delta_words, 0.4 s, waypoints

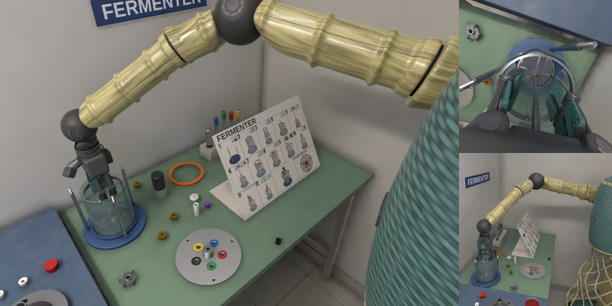R -392 632 674, 1 100 1, -65 0 76, 55. Base. Camera 784, -1 59 80, 100 2 0

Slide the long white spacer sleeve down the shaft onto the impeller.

R right 18 up 99 away 3 cw 5 B500500500
